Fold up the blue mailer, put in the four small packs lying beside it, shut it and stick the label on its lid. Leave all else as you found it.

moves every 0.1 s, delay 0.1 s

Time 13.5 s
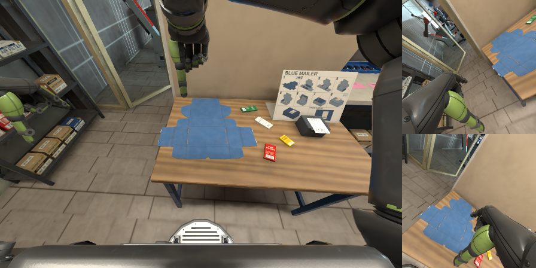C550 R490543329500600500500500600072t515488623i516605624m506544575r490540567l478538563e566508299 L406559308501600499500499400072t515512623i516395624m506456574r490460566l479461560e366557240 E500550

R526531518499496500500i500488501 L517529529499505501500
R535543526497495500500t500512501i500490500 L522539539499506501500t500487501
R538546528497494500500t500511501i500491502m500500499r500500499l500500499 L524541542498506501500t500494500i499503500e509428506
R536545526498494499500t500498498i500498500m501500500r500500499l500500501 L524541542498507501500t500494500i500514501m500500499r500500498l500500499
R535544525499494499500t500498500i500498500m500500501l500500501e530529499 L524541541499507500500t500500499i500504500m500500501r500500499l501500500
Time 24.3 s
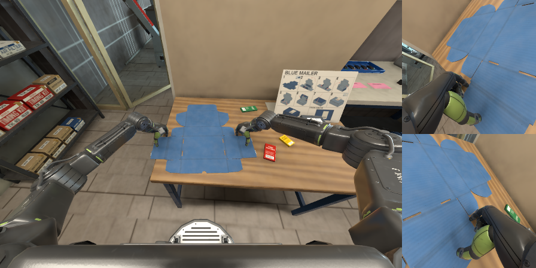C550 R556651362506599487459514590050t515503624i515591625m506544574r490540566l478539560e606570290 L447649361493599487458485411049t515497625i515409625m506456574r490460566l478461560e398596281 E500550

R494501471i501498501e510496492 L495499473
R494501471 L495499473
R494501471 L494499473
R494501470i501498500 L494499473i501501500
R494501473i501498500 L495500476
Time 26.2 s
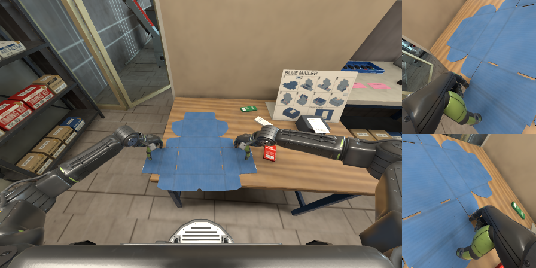C550 R552650344506599486459515590049t515503624i515590625m506544574r490540566l478539560e614573281 L443649344493599486458485411049t515497625i515410625m506456574r490460566l478461560e387595269 E500550

R500501498e498522491 Li500498500
Ri501501500e497523491
Re496523491
Re494523491
Re493524491
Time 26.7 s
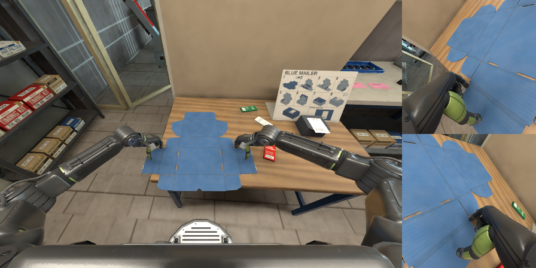C550 R552650344506599486459515590049t515503624i515590625m506544574r490540566l478539560e613585275 L443649344493599486458485411049t515497625i515410625m506456574r490460566l478461560e387595269 E500550

Re492524491
R499501498e490525491 Li500498500
Re488525491
Re486525491
Re484525491
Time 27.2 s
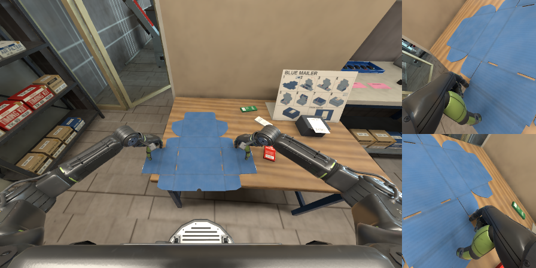C550 R552650344505599486459515590049t515503624i515591625m506544574r490540566l478539560e608597270 L443649344493599486458485411049t515497625i515410626m506456574r490460566l478461560e387595269 E500550

Re487518494
hold
R499501498499499499500
Ri502501501
hold
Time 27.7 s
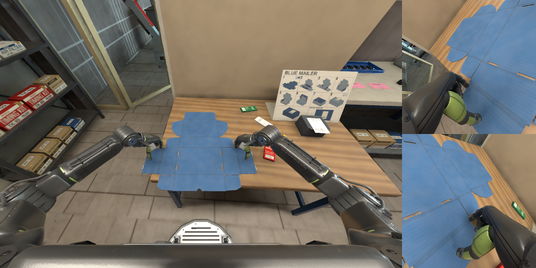C550 R552650344506599486459515590049t515503624i515591625m506544574r490540566l478539560e605602268 L443650344493599486458485411049t515497625i515410626m506456574r490460566l478461560e387595269 E500550

Rt500497500i502504501 Lt500500499i501500498
R499497501t500486499i503515498 L500495501t500497496i501503494
R499490503t500485499i503519496 L500488503t499496494i500505492
R495483501i502517494 L500481498t500496493i500505493
R490479496i499505498 L500479489t500497494i500504494
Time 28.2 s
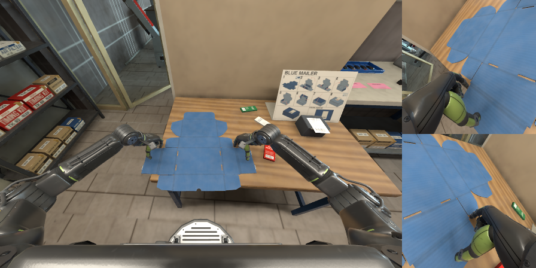C550 R552648345506599486459516590071t515489623i517606623m506544574r490540566l478539560e605601269 L443646344493599486458484411043t515493620i515414619m506456574r490460566l478461560e387593269 E500550

R486479494i498498501 L500479482t500497498i500502500l500500499
R485480494 L502480480500500499500t500492498i500507499m500500498r500500498l500500498
R477488494501489501500 L516485473505505495500t500499499i500501500m500501500r500499500l501500500e487491485
R466497495502476503500 L533492464511512490500t500496498i500504498m500500499r500500499l501500499
R460503496502469504500 L543497457515515488500t500494498i500505498m500500497r500500497l501500497
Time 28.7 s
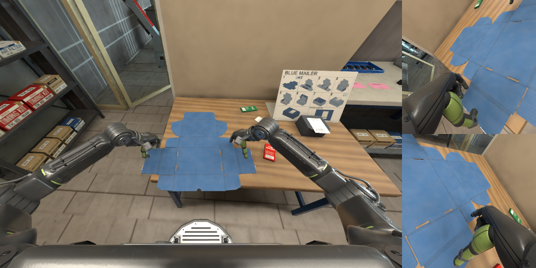C550 R542640342507599488448514585073t515487623i516606624m506544574r490540566l478539560e602601274 L447637333497600492452492412034t515487616i515420616m506457574r490460565l479461559e380589261 E500550

R460504496502468504500 L545498456515515487500t500492499i500507499m500500497r500500497l501500497
R461504496503468504500 L545499456515516486500t500504499i500495500m500500502r500500501l500500501
R461504495503468504500 L545499457515516486500t500507499m500500503r500500502l500500502
R462505495503469504500 L545499456515515487500r500500502
R465505496502472503500 L546500456515515487500r500500501l500500501
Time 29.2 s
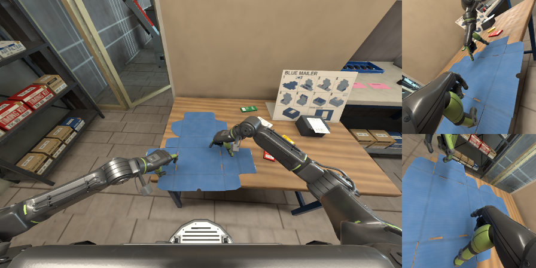C550 R520642341505600496409507541072t515487623i516606624m506544574r490540566l478539560e591602283 L472637311523596518433529432035t515487614i515418615m506457574r490460565l479461559e378594246 E500550

R477512497501481502500 L546506460513513489500r500500501
R491519498501492501500 L545514466509509492500
R499520499501498501500 L542522475505505495500
R501515499 L536528483
R501513499500500500500 L522531491500501500500
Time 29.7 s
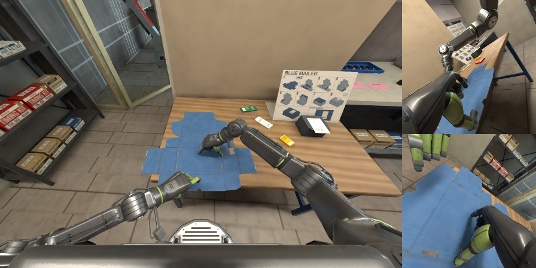C550 R511650340504600499402504519072t515488623i516606624m506544574r490540566l478539560e586604285 L494642295541587528429550451037t515489613i515417615m506456574r490460566l479461559e388608236 E500550

R500515499 L508532498
R501514499 L500522501
hold
Ri499499500
hold
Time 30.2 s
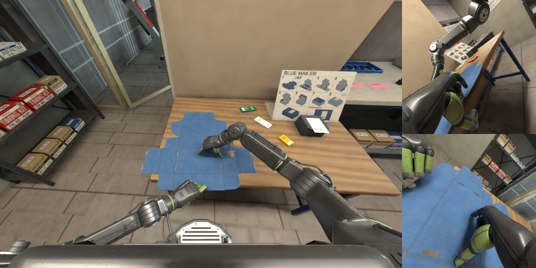C550 R511653341500600500402500518073t515487622i515606623m506544574r490540566l478539560e585606285 L499655294541587528429550451037t515489613i515417615m506456574r490460566l479461559e395614234 E500550

Rt500501501 L499500502
hold
Ri500499501 L499500504
Rt501502501 L499499513
L500499520
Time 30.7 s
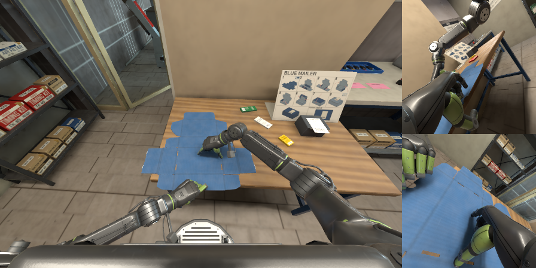C550 R511653341500600500402500518073t515486622i515606624m506544574r490540566l478539560e585606285 L499655296541587528429550451037t515489613i515417615m506456574r490460566l479461559e395614236 E500550

Rt501503500i500498500 L500497520
L500494516
Rt501504501 L499491509
L499489505
Rt501505502 L499487504t499500500
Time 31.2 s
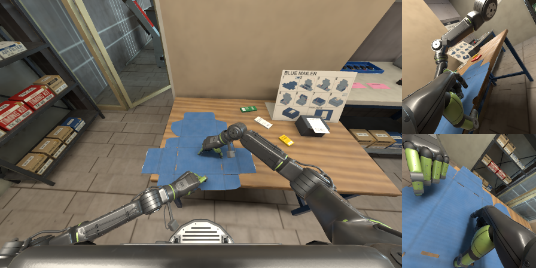C550 R511653341500600500402500518073t515486622i515604624m506544574r490540566l478539560e585606284 L499651302541587528428550451038t516490613i515417615m506456574r490460566l479461559e394613243 E500550

L500484505500497501500
Ri500501500 L500479511497487504500t498499500
Rt500505502 L500476518494478507500
L498476525493473508500e547529492
L497479530492471507500t498497499e554528503
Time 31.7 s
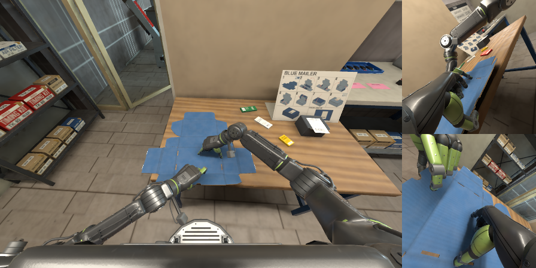C550 R511653341500600501402500518072t515488623i515606623m506544574r490540566l478539560e585606285 L498641309526591531442540430040t516491614i515417615m506456574r490460566l479461559e407622238 E500550

L495484534491471506500t497496499e558524512
L495490535493472505500e556518515
Ri501499501 L494495533497474503500t497496499e547511511
L493499530501475501500t498497499e532505512
Rt501503501i501498501 L493503527504477500500e518501517
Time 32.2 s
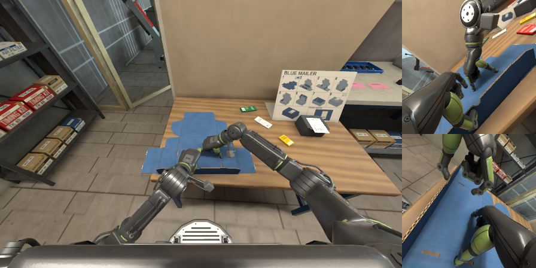C550 R511653341501600500402500518072t515489623i515607623m506544574r490540566l478539560e584606285 L494637325506595530482530406037t514489613i515417615m506456574r490460566l479461559e431630244 E500550

Ri501497501 L494506524505480500500t499498499e508499520
L495509522505486501500e501497520
L496511519504492501500e496496516
Ri501496502 L497512515504497500500e495498509
Rt500502501 L498512511503499500500e496499503
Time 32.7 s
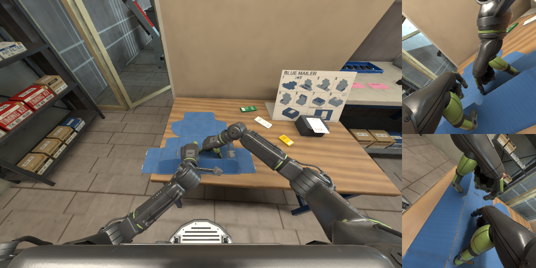C550 R511653341500600500402500518072t516489623i515607623m506544574r490540566l478539560e584606285 L492640335499593537504537407037t514489613i515417615m506456574r490460566l479461559e432629252 E500550

Ri501495502 L498511509502500501500t500499500
L498509507501501501500
L499501500498505500500t502500502
Rt501501500i502494502 L500493491494509500500
Ri502494502 L502489482492512501500t502501502e491499497
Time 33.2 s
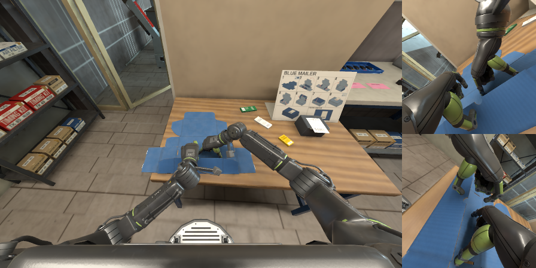C550 R510653342500600501402500519072t515488623i515607623m506544574r490540566l478539560e584606285 L493640335500593536500536407036t514488612i515417615m506456574r490460566l479461559e431629253 E500550

L503488474492515501500e489499496
L504492468491517501500
Ri501494502 L504491467491519501500t501500500
L502479472493520502500
Rt500501500 L493472478494521502500
